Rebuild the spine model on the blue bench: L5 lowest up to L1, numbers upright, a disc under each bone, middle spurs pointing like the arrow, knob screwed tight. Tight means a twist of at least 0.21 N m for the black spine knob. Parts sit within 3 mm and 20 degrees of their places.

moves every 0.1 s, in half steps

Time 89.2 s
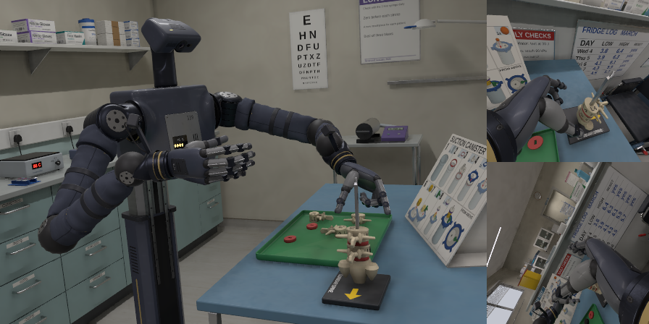C510 R492538503590483541543509410096t515488623i521606624m504606625r487607622l472604602e382590540 L563585532474572436408500538069t515510623i516396624m506456581r490460566l479461560e558555654

Lm500502493
Lm500500496
hold
L498500504498502499500t500488502i500513502
L495504511497508501500t500484501i500518498
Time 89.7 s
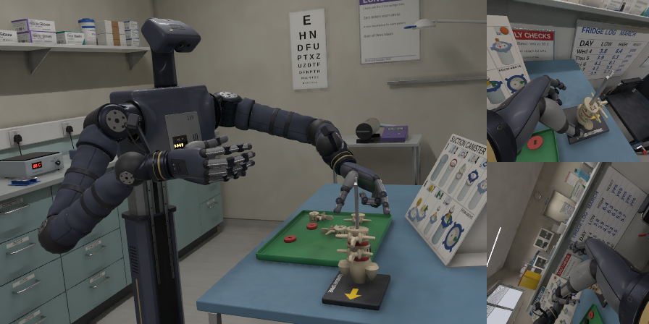C510 R492538503590483541543509410096t515488623i521606624m504606625r487607622l472604602e382590540 L562585533473572436408501539062t515506624i515402625m506457575r490460566l479461560e558555654

L491512525497518503500t500484497i500516496
L484520541494532504500t500489492i500512487
L477524551493540506500t500493491i500504492
L476524553493542506500t500498495i500503493
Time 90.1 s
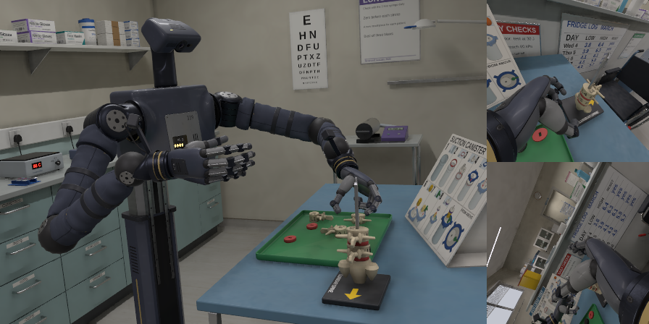C510 R493538503590483541543509410096t515488623i521606624m504606625r487607622l472604602e382590540 L558590542456568441420500560038t515491616i515418614m506457575r490460566l479461560e560555664

L477522551493540506500t500496494i500500499
L478522549496540505500t500495499i500505499m500500499r500500499l500500499e503494541
L479520547497540503500t500498496i500500499r499500500l500499500e495520535
L476522548499542502500t500497500i500504499r500500499l500500499e487542529
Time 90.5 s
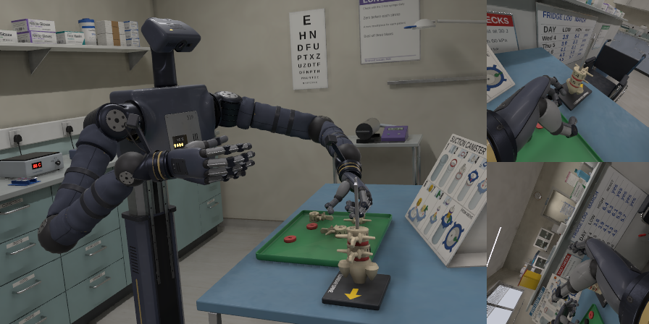C510 R492538503590483541543509410096t515488623i521606624m504606625r487607622l472604602e382590540 L552594553439565455440500580034t515487613i515420612m506457574r490460566l479461559e561554673

L473526554499546502500t500493499i501506498m500500497r500500497l500500498
L466528561500554500500t500501499i500499500m500500501r501500500l500501500
L461530568499558497500i500496500m500500501r500500501l500500501
L458530569500562496500
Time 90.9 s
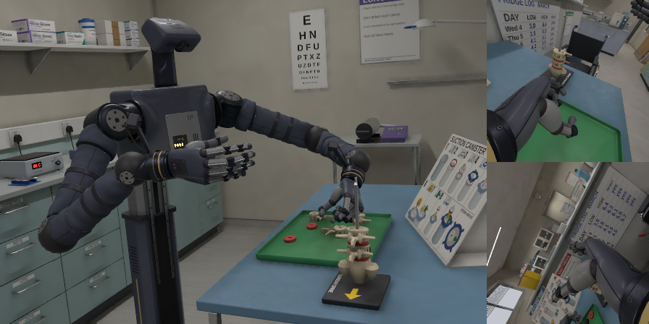C510 R492538503590483541543509410096t515488623i521606624m504606625r487607622l472604602e381590540 L545601567427566481475500597033t515487612i515420612m506457574r490460566l478461559e558563677

L457532571501562492500t500502499
L457532571501562483500
L455532572500562476500
L454532573497562472500e505490504
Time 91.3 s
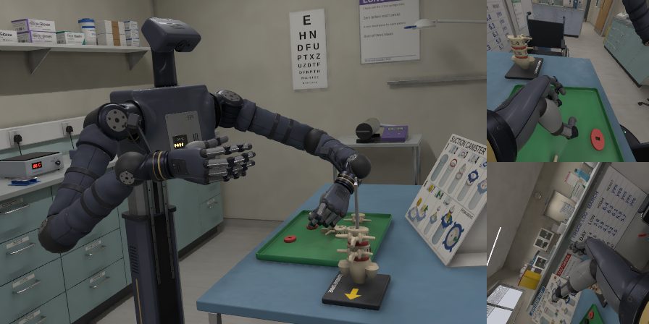C510 R493538503590483541543509410096t515488623i521606624m504606625r487607622l472604602e382590540 L535608584435575513520501598035t515488611i515419612m506457574r490460566l478461560e557565677

L455530570493560471500
L460526565491554472500
L466522555490544478500
L476516538493532486500
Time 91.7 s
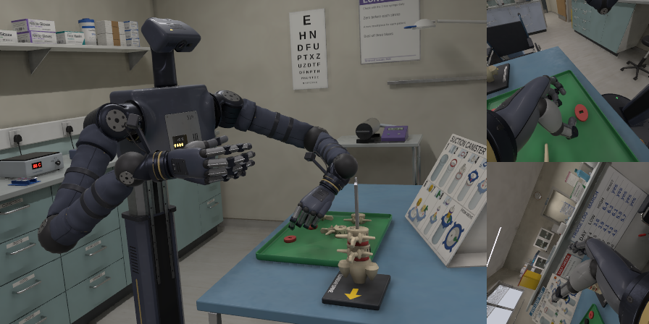C510 R492538503590483541543509410096t515488623i521606624m504606625r487607622l472604602e382590540 L529613596455586526551501586035t515488611i515419612m506457574r490460566l478461560e557564681

L486510522497520492500
hold
hold
hold
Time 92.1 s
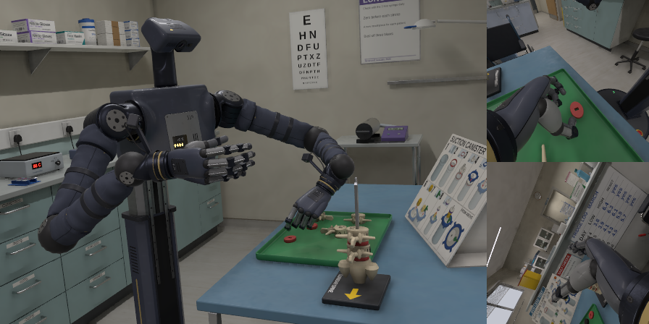C510 R492538503590483541543509410096t515488623i521606624m504606625r487607622l472604602e382590540 L528614599461587529559500581035t515488611i515419612m506457574r490460566l478461560e557564681

L491506505500498500500
L483516512500496500500
L480532515500496500500
L483542514500496500500
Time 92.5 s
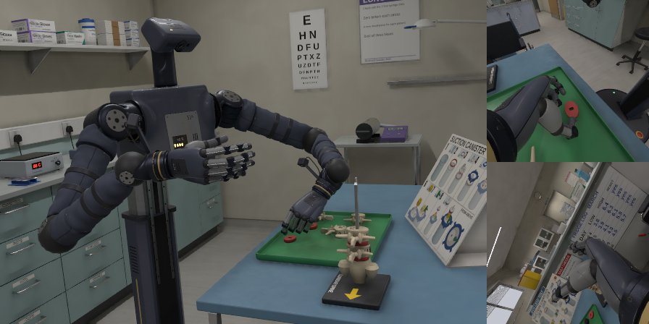C510 R492538503590483541543509410096t515488623i521606624m504606625r487607622l472604602e382590540 L525618601460587528557500582035t515488611i515419612m506457574r490460566l478461560e557565684

L487542509
L497536503t501496496i501504496
L500526500t502488496i502512496
L500514500
